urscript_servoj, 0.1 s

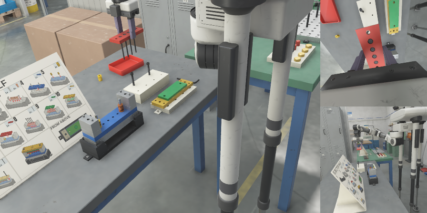R joints 70 104 -72 114 -69 100 -42, 648 -73 279, 0 0 -100, -100 -1 0, 50. Torso joints 669. Base. Camera -157 702 698, 55 -62 -56, -79 -61 -10
servoj([1.2229, 1.8134, -1.2529, 1.9962, -1.2112, 1.7467, -0.7330])
rq_move(139)
set_torso([0.669])
set_base([0.000, 0.000, 0.0000])

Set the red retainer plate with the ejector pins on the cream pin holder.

servoj([1.2675, 1.8025, -1.2966, 1.9078, -1.2595, 1.7427, -0.8777])
rq_move(163)
